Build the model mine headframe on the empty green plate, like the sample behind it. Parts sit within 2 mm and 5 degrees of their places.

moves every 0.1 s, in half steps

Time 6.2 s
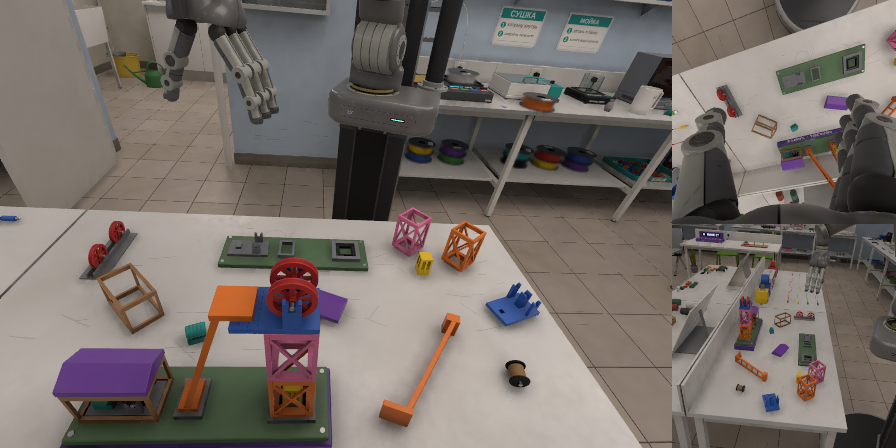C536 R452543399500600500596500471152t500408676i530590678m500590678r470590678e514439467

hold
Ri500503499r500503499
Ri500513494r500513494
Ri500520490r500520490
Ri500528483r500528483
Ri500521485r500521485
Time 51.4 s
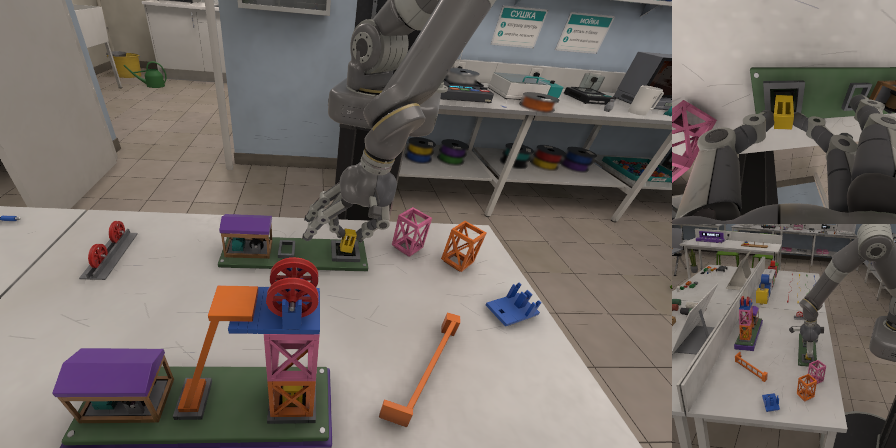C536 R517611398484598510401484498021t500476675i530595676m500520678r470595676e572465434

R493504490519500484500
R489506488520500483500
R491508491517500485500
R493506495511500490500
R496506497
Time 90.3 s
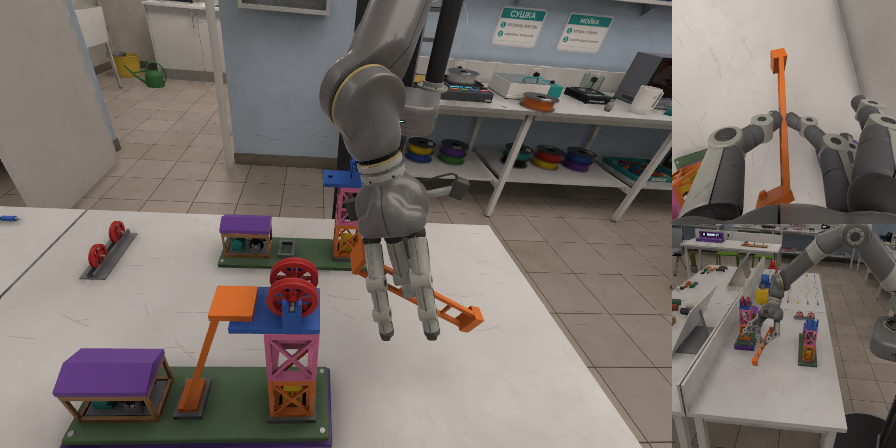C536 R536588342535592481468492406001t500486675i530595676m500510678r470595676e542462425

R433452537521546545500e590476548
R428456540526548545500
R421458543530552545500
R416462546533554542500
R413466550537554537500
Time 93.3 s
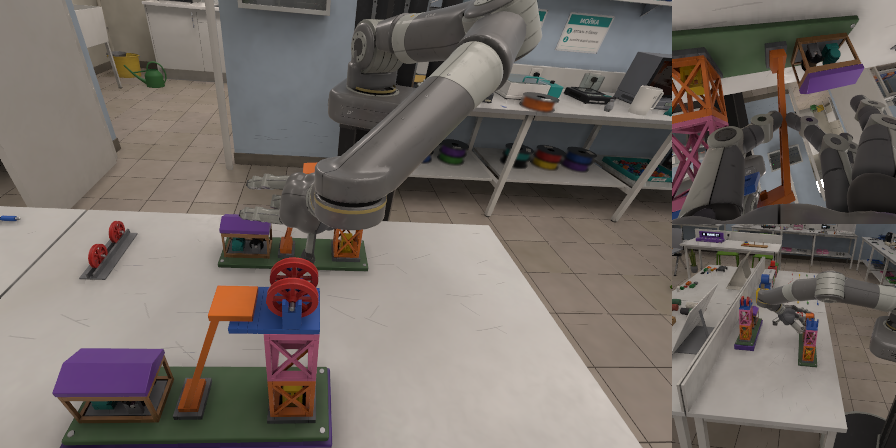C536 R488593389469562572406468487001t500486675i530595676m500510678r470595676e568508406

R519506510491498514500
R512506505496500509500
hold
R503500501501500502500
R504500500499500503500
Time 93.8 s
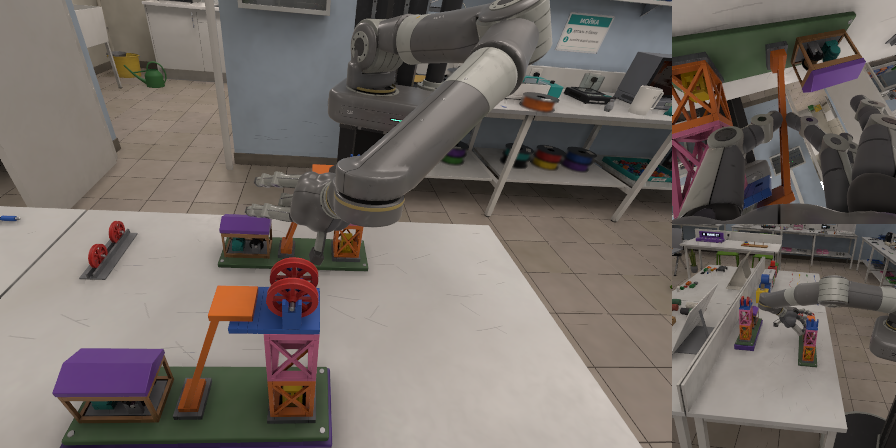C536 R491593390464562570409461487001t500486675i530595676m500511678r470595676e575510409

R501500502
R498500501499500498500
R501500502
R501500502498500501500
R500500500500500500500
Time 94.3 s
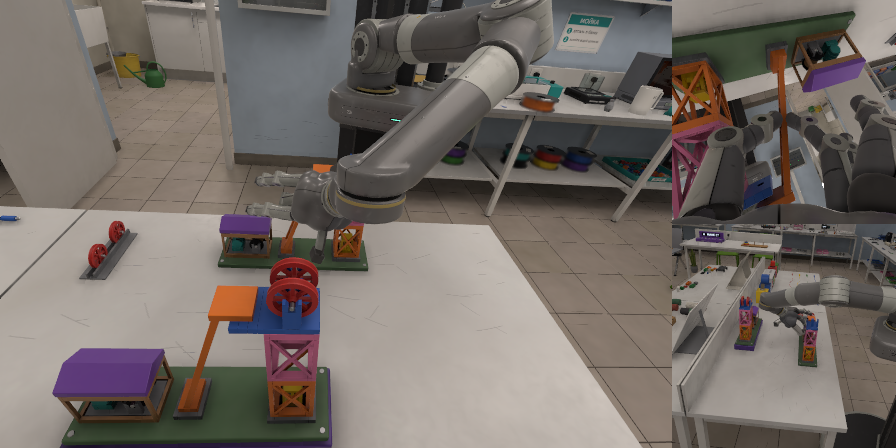C536 R491593390464563569409461488001t500486675i530595676m500511678r470595676e576510409

R498500501
R501500502500500500500
R503498501499500503500
R500500500
R497504499502500499500
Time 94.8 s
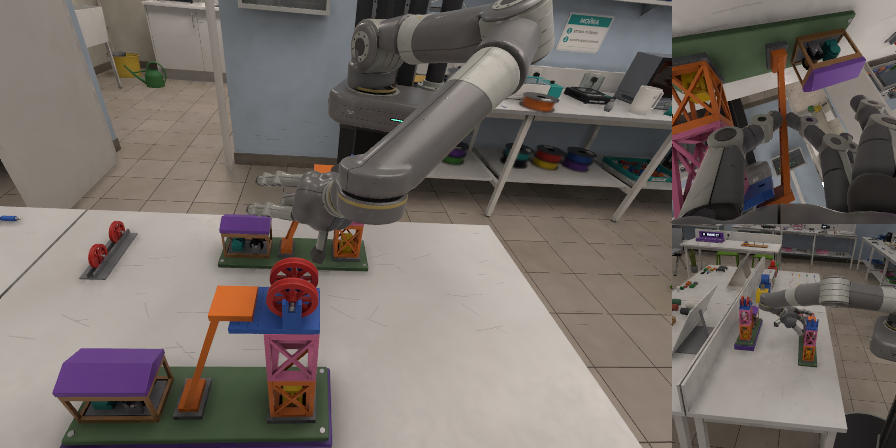C536 R491594390464562569409461488001t500486675i530595676m500510678r470595676e576510409

hold
hold
hold
R500502500
R498504501498502501500t500518492m500469483
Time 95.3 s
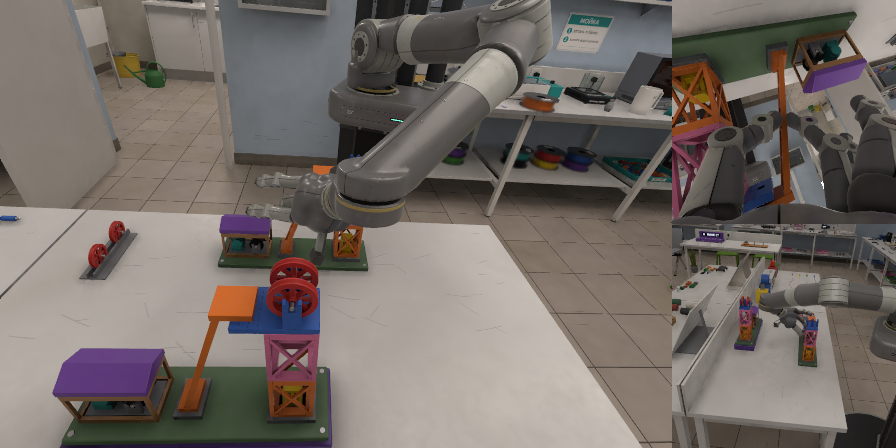C536 R491594390464562570409461488001t500486675i530595676m500511678r470595676e575510409

R499504503t500506497m500489495
R501504502t500499500m500501500
Rt500498500m500502500
R499500498t500497500m500503500
R499498498t500496500m500503500
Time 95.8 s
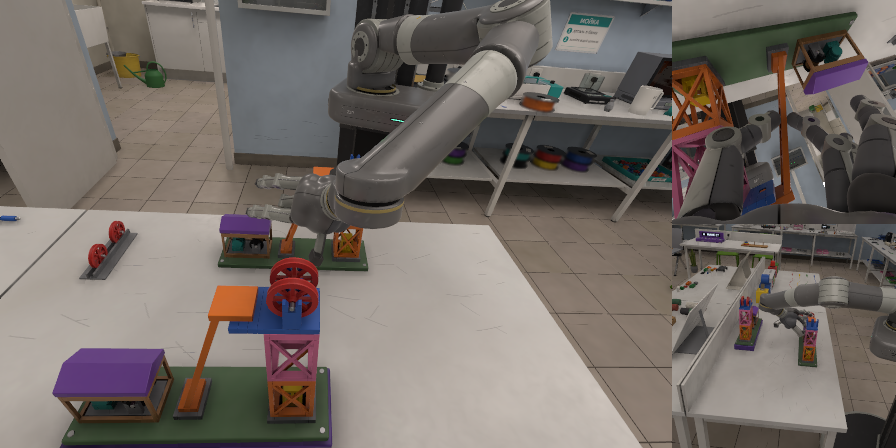C536 R491595390464562570409461489008t500483675i530595676m500514678r470595676e575511409

R502494495t500494500i500513493m500506500r500515492
R510480479i500520489r500519489
R511466465497496499500m500504500r500519489
R498458456489476497500t500490501i500516489m500511500r500516489
R475458457480454492500t500482501i500511492m500518500r500511491e542448541
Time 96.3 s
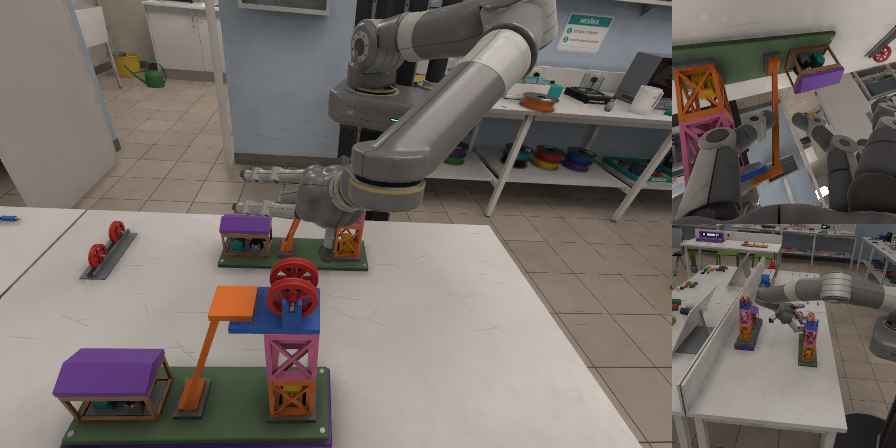C536 R491587381457567561410462479026t500474676i530618662m500524678r470619662e576506410

R440464468474442489500t500482500i500509493m500518500r500507494e550460544
R408474480475438486500r500504496e538474534
R388482493478442484500e499452521
R379488506481446485500i500501499e453418509
R373494521483452484500m500501500r500501499e414396504
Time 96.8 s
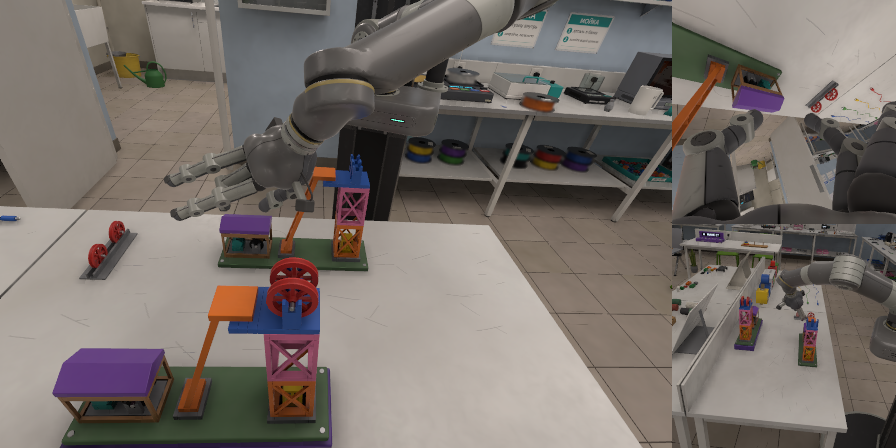C536 R463582378447583519426467441057t500459676i530624657m500539678r470624657e577491417

R372500528487456484500e381390505
R381504530490460485500e365402509
R392508531491464487500e372428510
R398510533494466488500e377450510
R402512533494468488500e375464511
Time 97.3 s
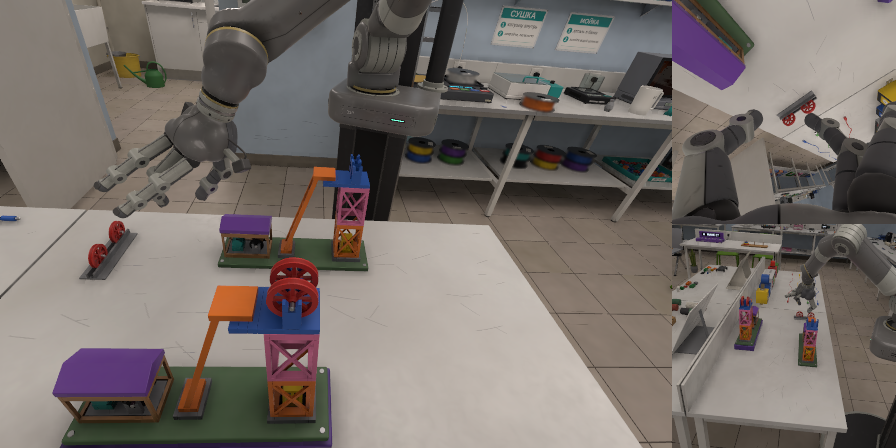C536 R433585385457590496447472420057t500459676i530625657m500539678r470624657e543470418

R404512532494468485500e376476513
R404516532496468484500e376492508
R405520529496468484500e380510504
R403524530496466484500e382530498
R395532532497460481500e374558491
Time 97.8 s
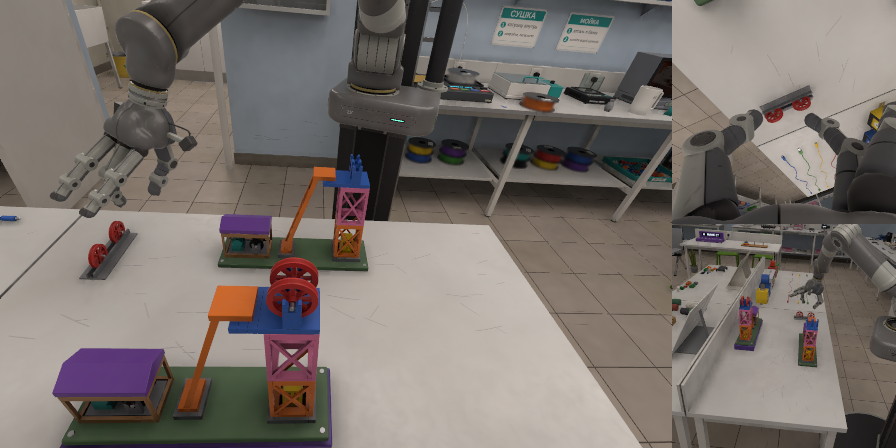C536 R407590393475595484471476407057t500459676i530625657m500539678r470624657e511471418

R392542531500454478500e365588487
R402554524504452478500e363596501
R418562520505454479500e368588523
R448558518503466485500e401568526
R479552511502480490500e445548515
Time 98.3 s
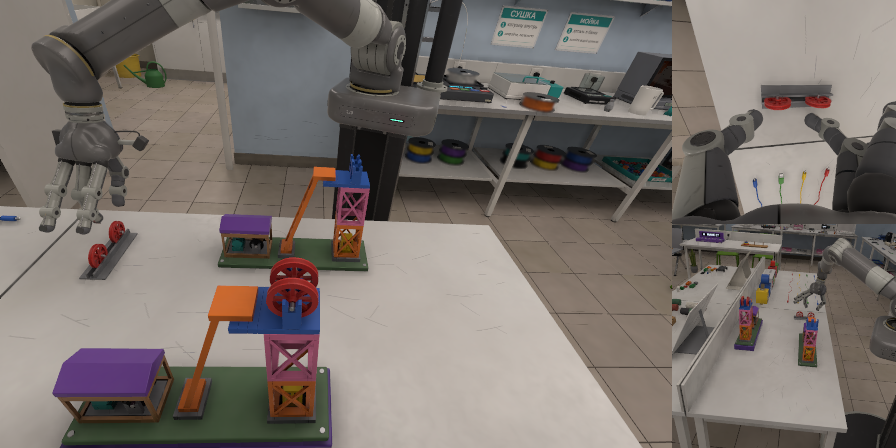C536 R386605398500599483505483402057t500459676i530625657m500539678r470624657e477494420

R496532502500490496500e476526506
R500512500e494508501
hold
hold
R500508500500502500500
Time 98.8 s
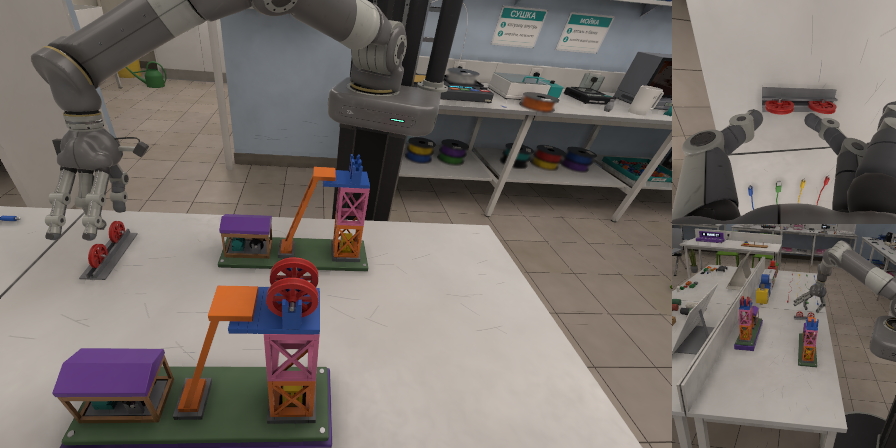C536 R386608398502599483507483402057t500459676i530625657m500539678r470624657e474498421

R500518500500504500500
R500526500
R500530500t500504500m500496500
R501530502t500505500m500495500
R503526501m500495500
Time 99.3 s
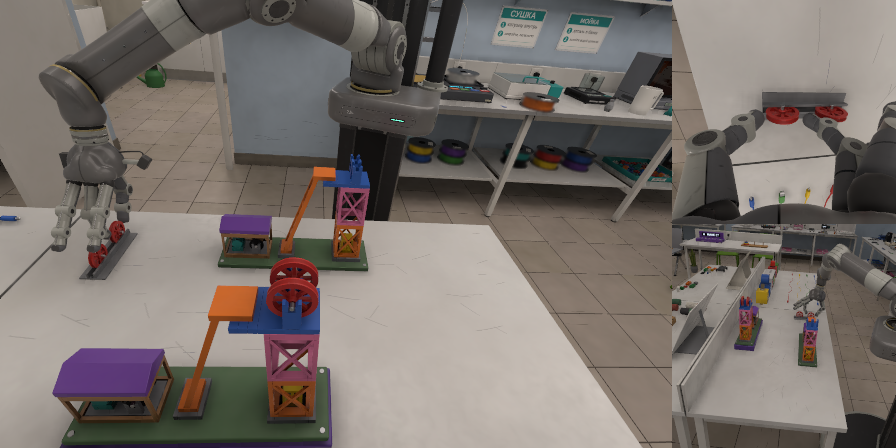C536 R386616398502599483506483402051t500462676i530625657m500536678r470624657e472501420

R502518499t500505500m500495500
R500510500t500503500m500496499
R500504500t500510498i500496504m500484496r500496504
Rt500515496i500493506m500476493r500493506
Ri500493506m500478493r500493506
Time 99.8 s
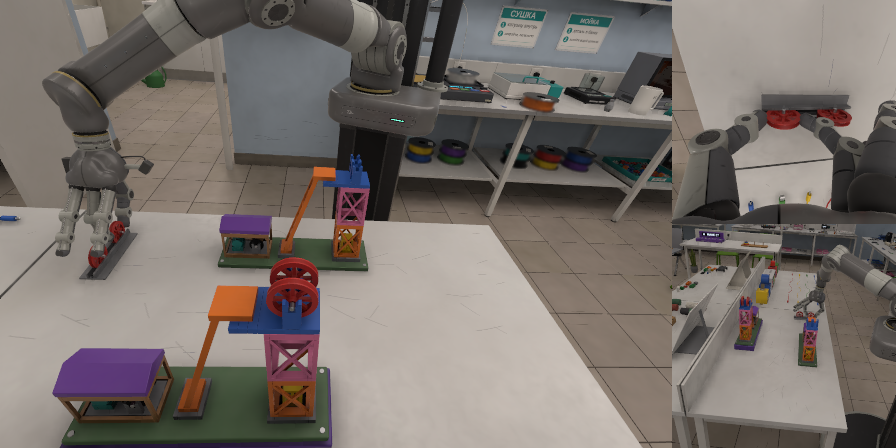C536 R387618398502599483506483402042t500465675i530620661m500531678r470620661e472503420

R500500500t500513497i500492506m500481495r500492506
R500494500t500511498i500492506m500484496r500492506
R500484500t500510498i500492506m500486496r500492506
R500466500t500508498i500492505m500487497r500492505
R500454500t500507498i500492505m500489497r500492505e513478500
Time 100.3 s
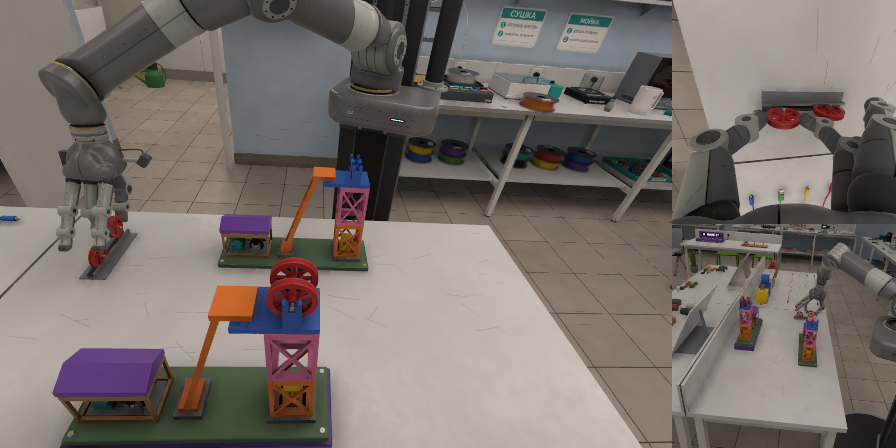C536 R386612398501598483506483402042t500466676i530608670m500531678r470608670e473500420

R500456500i500494504m500490498r500492505
R500468500500500500500t500506499i500493504m500491498r500492505
R498482501i500496502r500494503
R500494500i500498501r500497501
Rt500505499i500498501m500491498r500499500
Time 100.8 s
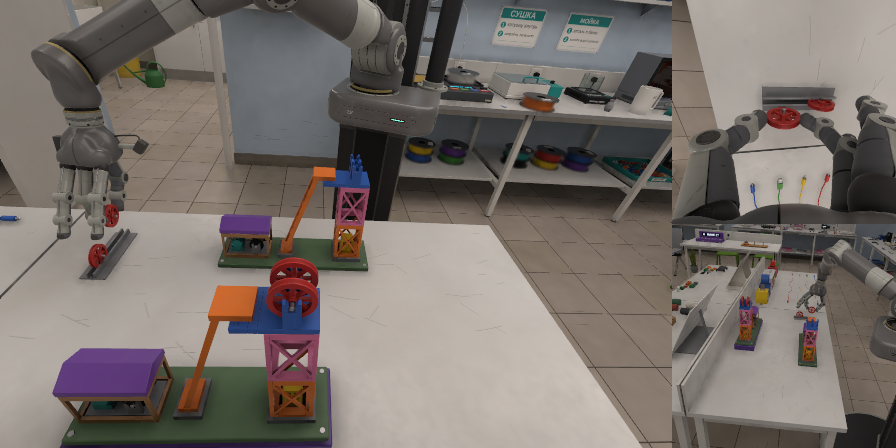C536 R386606398501598483506483402043t500465676i530601674m500532678r470599675e474496421

Rm500492498r500498501
R502496499i500499500
R504476500500504500500r500499500
R513452500502510499500r500501499
R538430500503520501500i500499500
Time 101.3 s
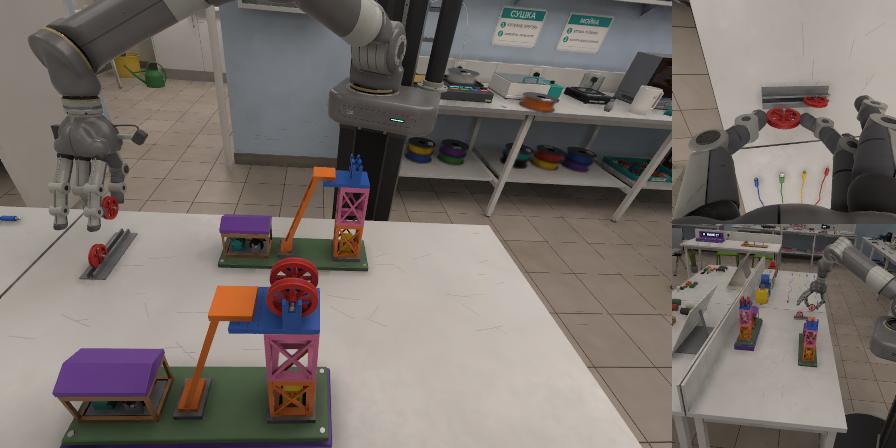C536 R388601398501599483502483401043t500465676i530600674m500532678r470597675e477493421

R565422500504530500500r500502499e585436481
R588422500504536500500e602436479
R598430501505536497500i500501499e610440486
R602438501505534497500e612446494
R606442501505534497500e614450499
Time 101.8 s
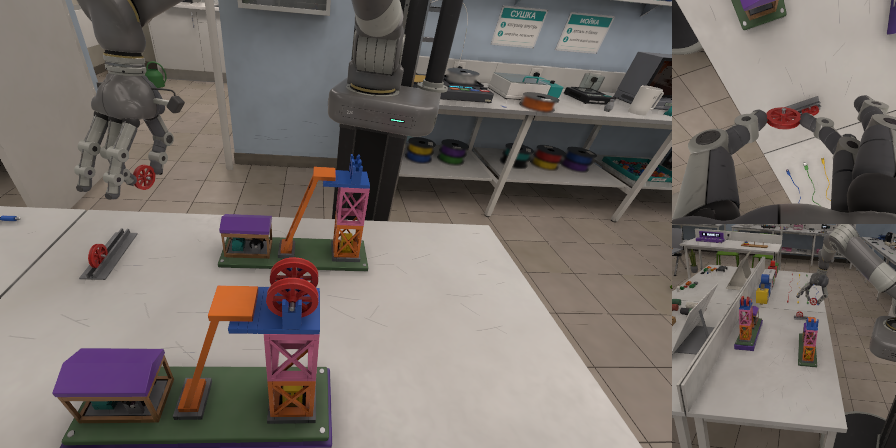C536 R414579398495599487468486406043t500465676i530599674m500532678r470599674e505475417

R609444502505530497500e614456506
R611446501505528497500e613460514
R610450499505526497500e612466521
R610450499504524495500e609472527
R609452502504524495500e605478533
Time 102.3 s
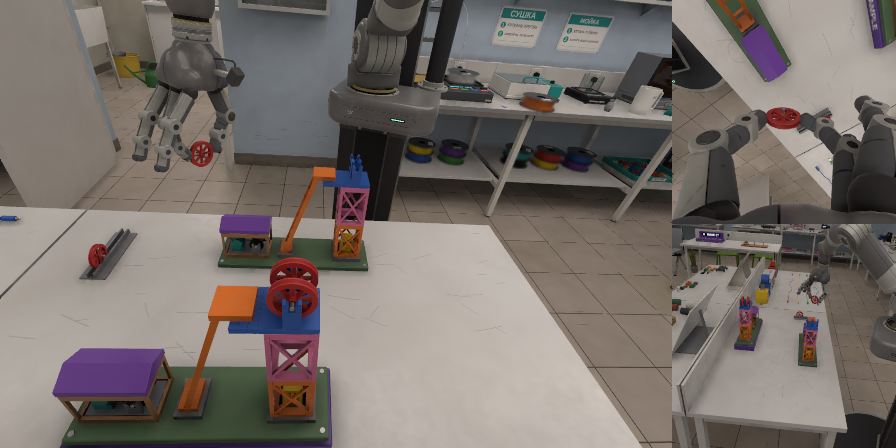C536 R444565399494599491444489418043t500465676i530599674m500532678r470599674e537464422

R606454501503524496500e591464554
R601458499503522496500e568446580
R596462502504520495500e559452580
R594464503505520497500
R597464499504522498500
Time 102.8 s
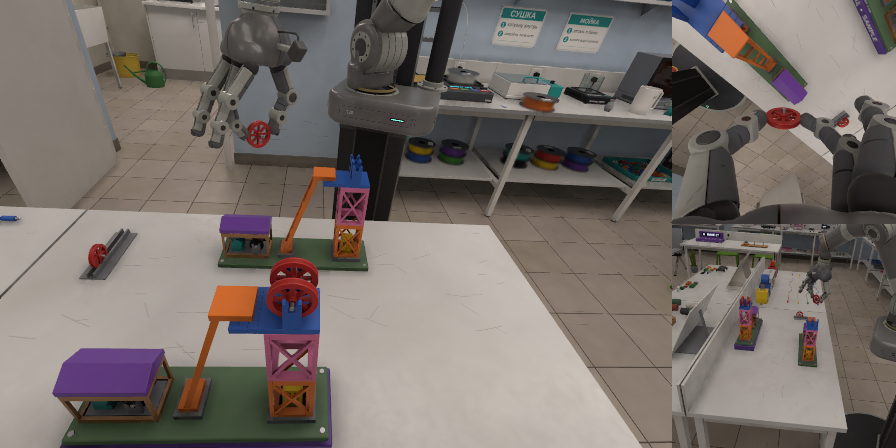C536 R469555400494600494430491429043t500465676i530599674m500532678r470599674e559454441

R603466498503524496500
R608468500504528495500
R613472500504534495500
R619480499503544494500
R614494499504554491500
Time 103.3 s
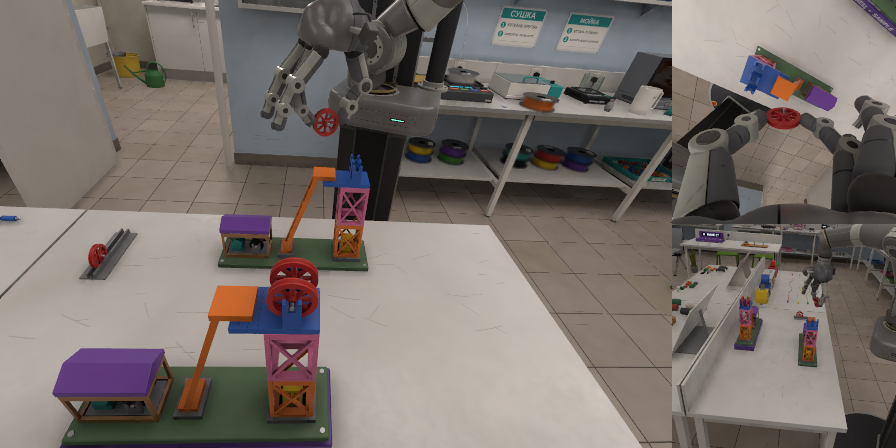C536 R503546400496600498409495460043t500465676i530599674m500532678r470599674e586462453

R592516500504558491500
R564534498503554492500
R536542499502536495500
R512538501500518496500
R500522500
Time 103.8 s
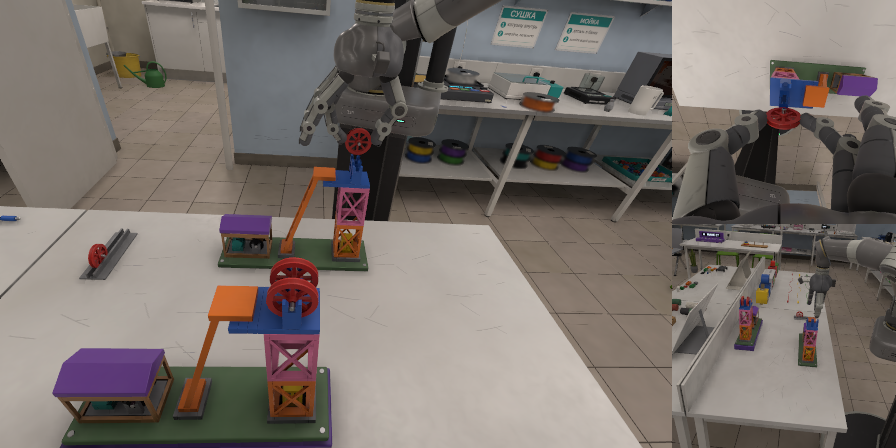C536 R515555400500600500400500493043t500465676i530599674m500532678r470599674e599476451

hold
R500500500500500500500
hold
R500504500
R499520503497502499500
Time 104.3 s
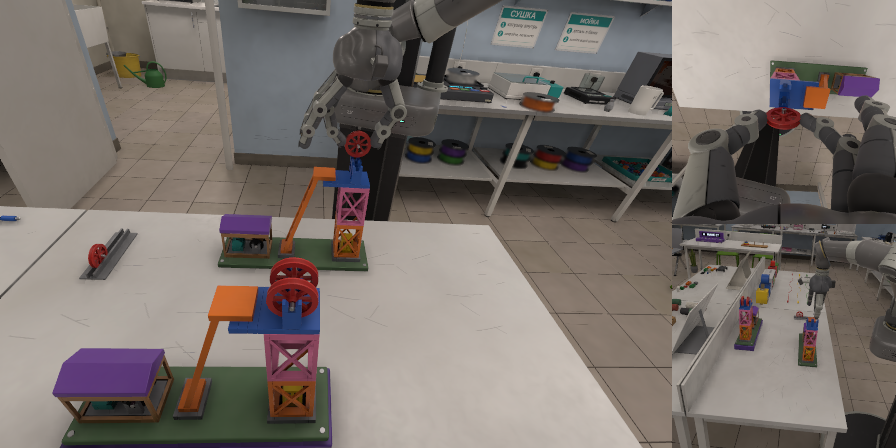C536 R515557400501600500400501494043t500465676i530599674m500532678r470599674e599476451

R500534504494504501500
R499534503489502501500
R501526502488500499500
R499516503
R500510500
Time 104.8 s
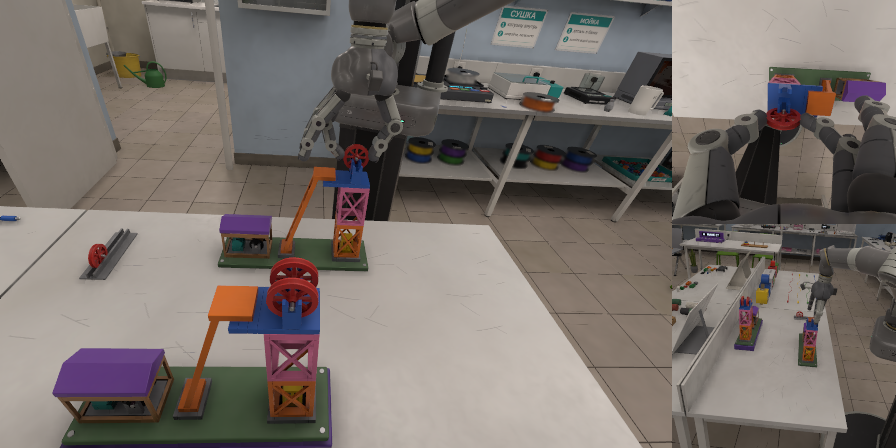C536 R515563400501600492400500495043t500465676i530599674m500532678r470599674e601479450

R500508500t500506499i500500501m500491498
R499506503t500507499i500498501m500489498r500498501
R499506503503500501500t500509498i500497502m500487497
R499506503505500502500i500496502r500497501
R499508498512500501500r500497501
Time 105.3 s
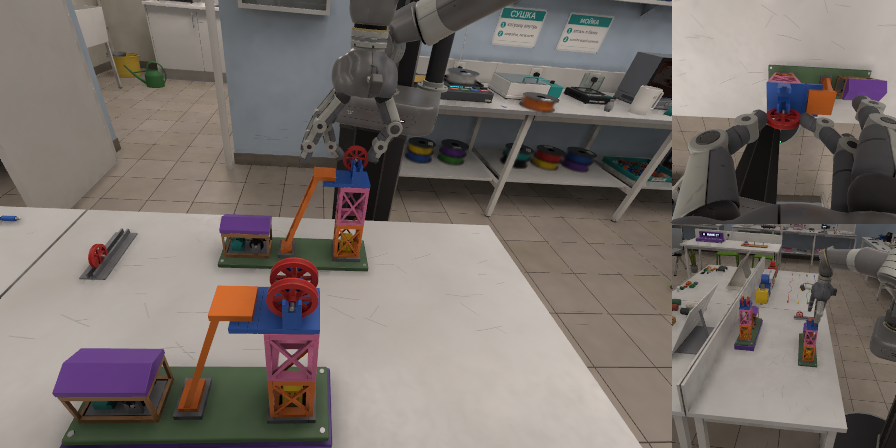C536 R515564401500600494400500495043t500465676i530597675m500531678r470597675e601480450

R500504496513500500500i500498501
R500502496509500500500
hold
hold
Rt500508498i500499500m500489497
R499500503t500506499m500491499
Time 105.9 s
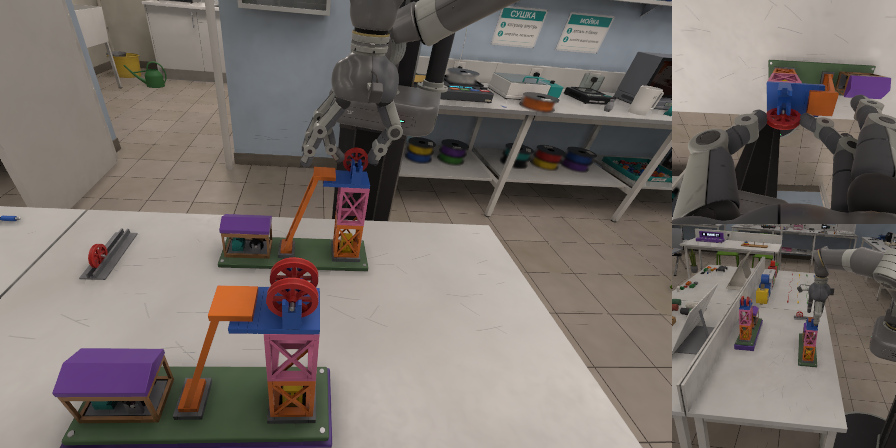C536 R515565400500600501400500495043t500465676i530595676m500531678r470595676e600480447

Rt500502500m500497500
R500498500t500499500i500501500m500501500
Rt500498500m500502499
R500498500t500497500m500503500
R500496500t500496500m500504500
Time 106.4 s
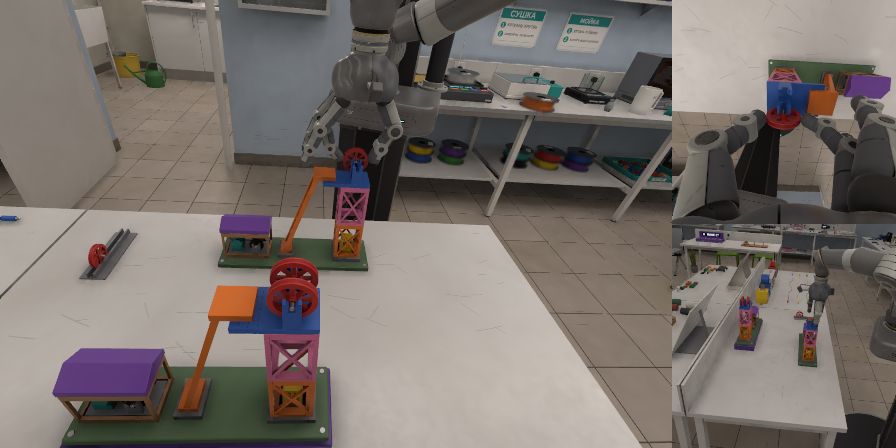C536 R515564400500600501400500495047t500463676i530596676m500534678r470595676e600480448

R500492500t500495500i500514492m500505500r500514493
R500472500i500518489r500517491
R497450499500504500500i500519488r500520488
R481444498500522500500i500516488r500515489
R461452493500544500500i500512491m500501500r500512491
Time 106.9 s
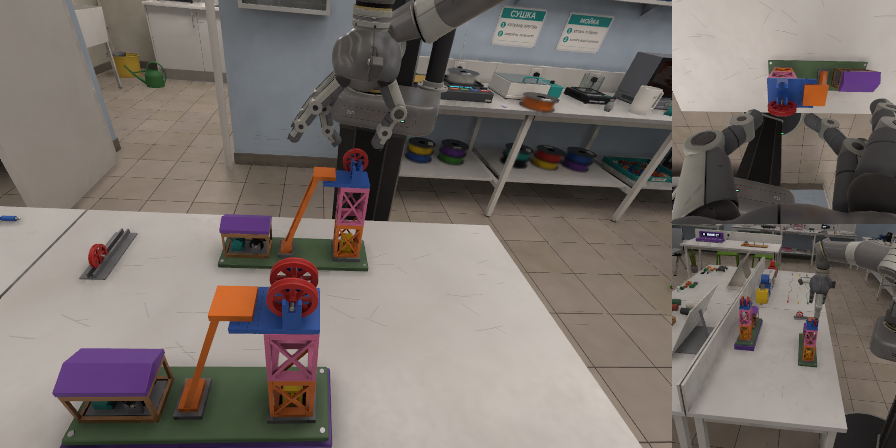C536 R514555400500600500400500503057t500459676i530616663m500539678r470616664e599477449

R426474487502558499500r500508494
R394496483502562499500i500504497
R379514479500554500500r500501499e419530391
R379522479498544501500e411534398
R380528481498536501500r500501499e406532409
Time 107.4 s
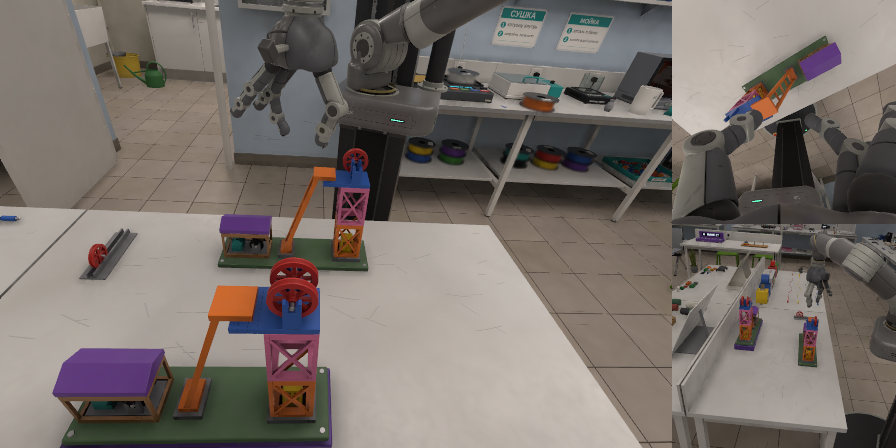C536 R486554395501600501415500553057t500458676i530625657m500539678r470622659e580482424

R380534481498532501500r500503497e400534419
R381538478499528503500e398540429
R382540478499526503500e398546438
R383542479497524504500e396548448
R383544479497524504500e394550456
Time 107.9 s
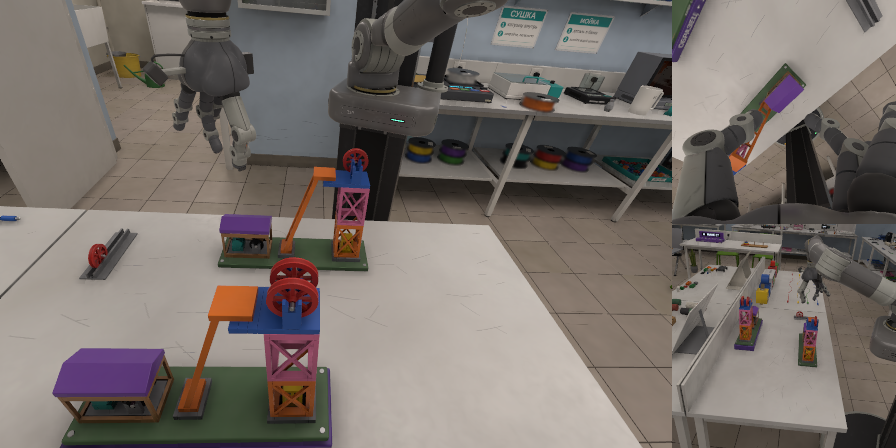C536 R453564390501600501433500574057t500458676i530624657m500539678r470622659e549493405

R386544480498524501500e394554465
R386546480498524501500e391558473
R385548478497526504500
R387550478497528504500
R388554479497530504500
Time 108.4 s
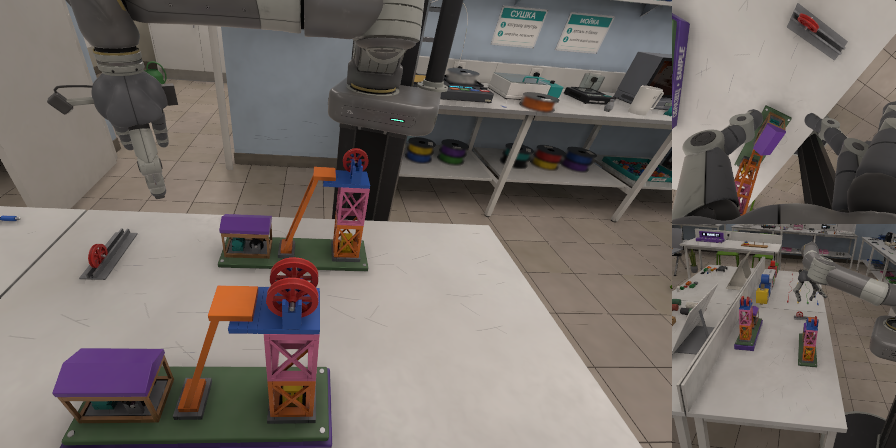C536 R421577384502600501454500589057t500458676i530624657m500539678r470622659e517508399

R391558480497532504500e392572509
R394562478497534504500
R400570480497534504500
R417580482497534504500
R435586487497530504500
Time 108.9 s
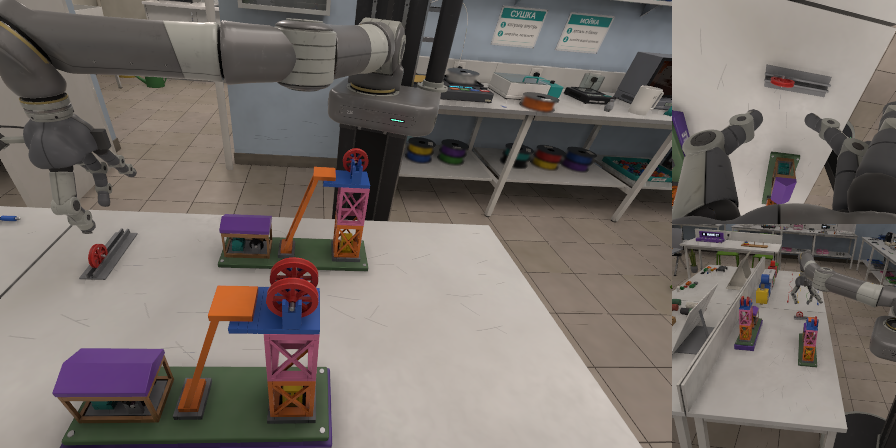C536 R392595379501600501486499599058t500458676i530624657m500539678r470622659e487527406

R465574489496520502500r500504496
R489554492496510502500e488538506
R500528496
hold
hold
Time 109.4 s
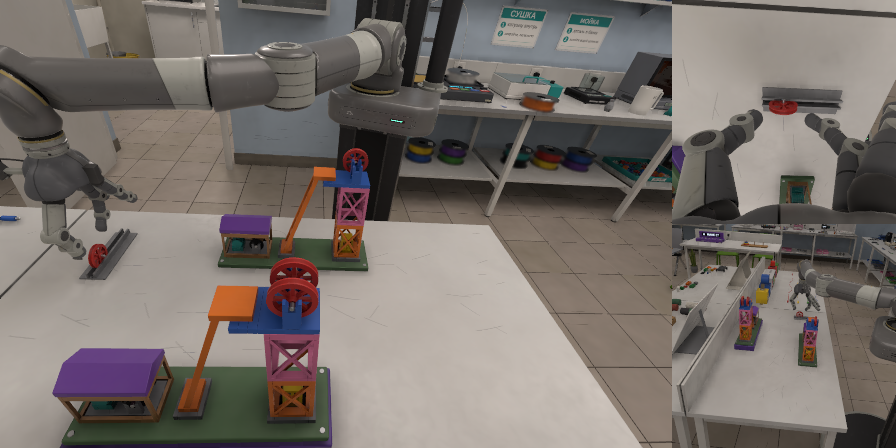C536 R387608378501600500496500600058t500458676i530624657m500539678r470622659e481535409

R500500500
hold
R500508500
R500518500
R500526500
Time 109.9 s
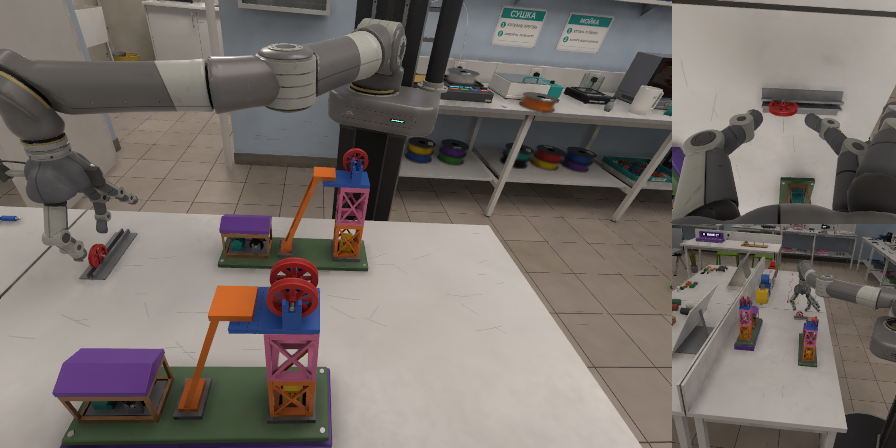C536 R387610378500600500496500600058t500458676i530624657m500539678r470622659e481536409

R500530500t500504500m500496500r500503498
R500530500t500505500m500495500
R500526500t500505500
R500518500t500505500m500495500
R500512500t500503499m500495499r500500501
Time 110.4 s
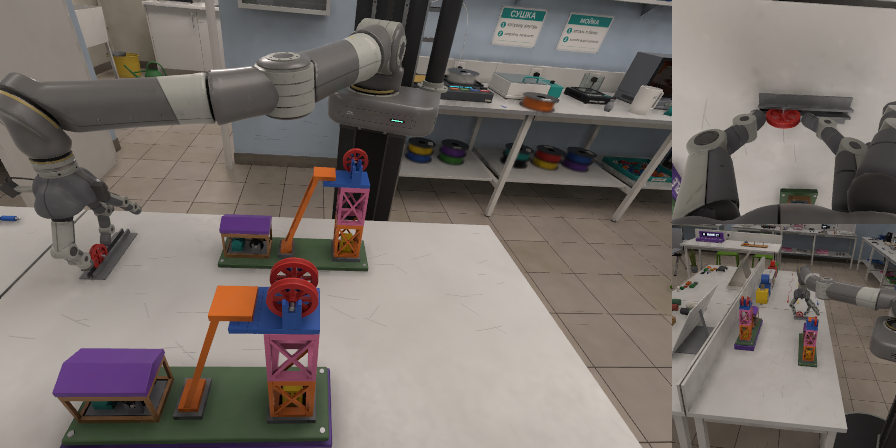C536 R387617378500600500496500600049t500463676i530624657m500535678r470624657e480539409

Rt500511497i500495504m500483496r500495504
Rt500517495i500493506m500474492r500493506
Ri500492506r500490508
R502500499t500516496i500492506m500478493r500493505
R500496500t500514497i500492506m500481495r500496503
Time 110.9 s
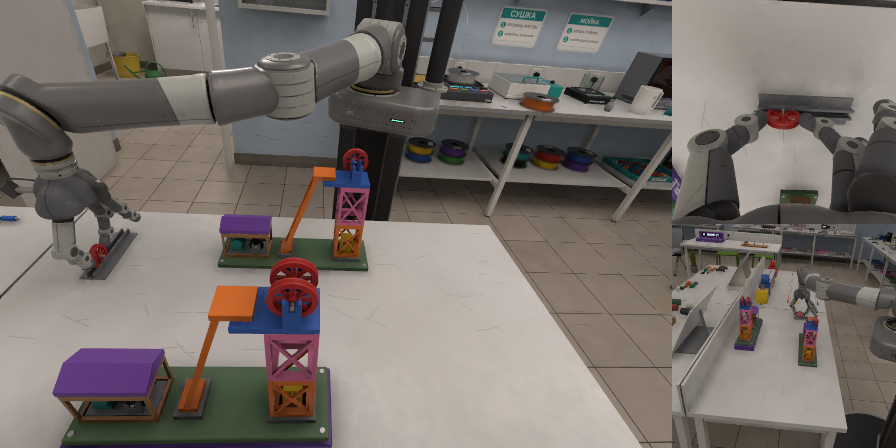C536 R387617378500600500496500600041t500466675i530616664m500530677r470610669e481540409

R500486500t500513497i500492505m500483495r500499501
R500468500t500511498i500492505m500484496
R500456500t500510498i500492505m500486496r500500499
R500456500t500509498i500492505m500487497r500499500e506484499
R500466500t500508498i500492505m500489497r500498501
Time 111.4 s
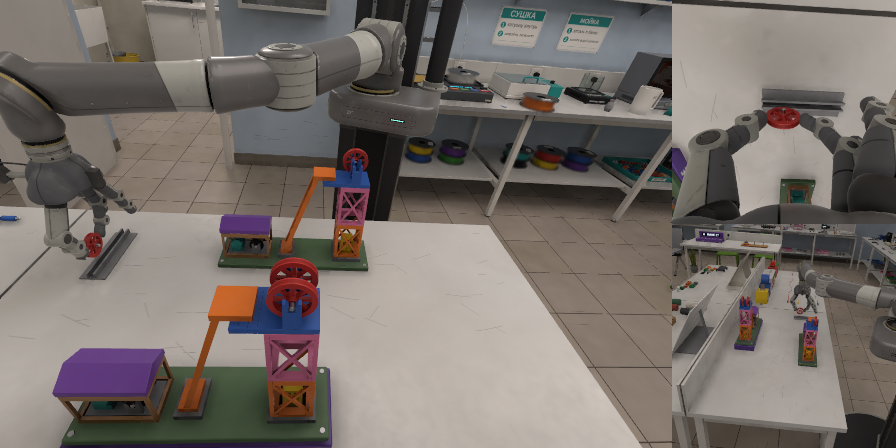C536 R387609378500600500496500600042t500466675i530604672m500531677r470607670e481535409

R500482500i500492504m500490498r500493504
Rt500507499
Rm500491498
Rt500506499i500498501r500496502
R502496499m500492498
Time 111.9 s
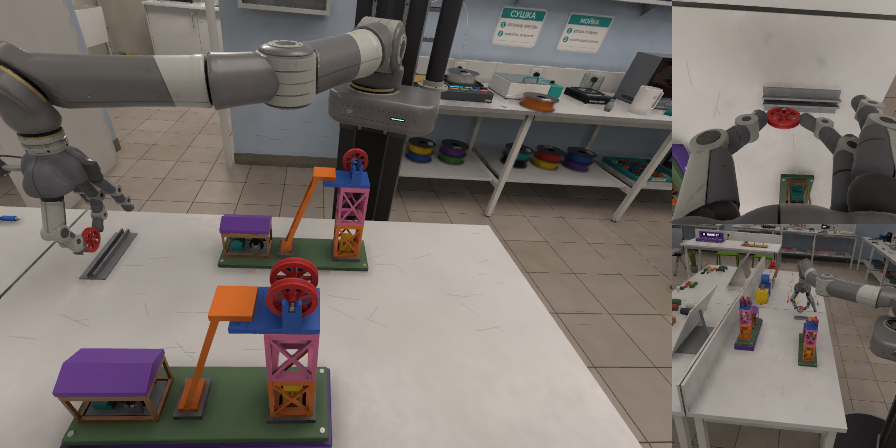C536 R387606378500600500496500600042t500465676i530596676m500531678r470600674e481534409

R507476501500496500500t500505499m500493498
R514450502500490500500i500501500
R538428503500480500500i500502499m500494498
R565420507500470500500m500493498
R586422509502466499500m500492498e593440466
